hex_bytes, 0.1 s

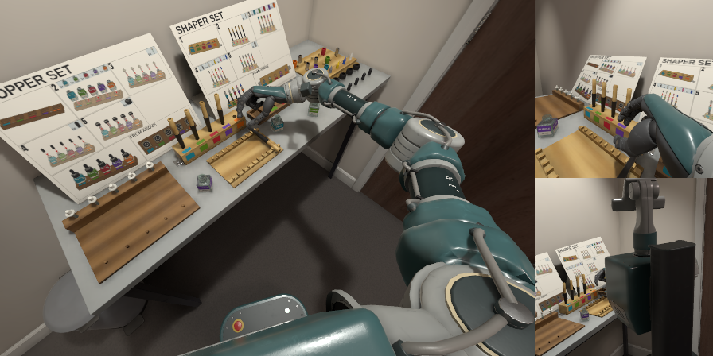R -64 437 508, -61 70 -37, -78 -45 43, 25, tips 15 27 124, 24 67 126, 7 67 125, -10 40 66, -21 40 59. Base. Camera 532, 0 83 55, 100 0 0

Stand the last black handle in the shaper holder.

8117DC7FB89B7D0757BD6800800800800800800800800800800800800800800800800800800
